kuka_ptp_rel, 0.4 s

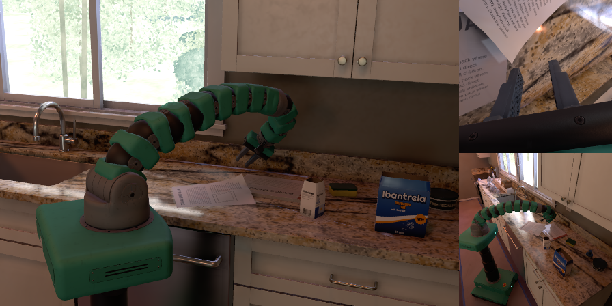R joints -14 24 -3 8 -136 -29 129, 616 408 107, -35 59 -73, -78 25 57, 32. Torso joints 423. Camera -260 -1191 619, 44 86 -26, 89 -45 3

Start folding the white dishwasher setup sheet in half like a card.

PTP_REL {A1 -0.23, A2 3.49, A3 0.95, A4 -4.03, A5 -0.54, A6 -2.27, A7 2.78}
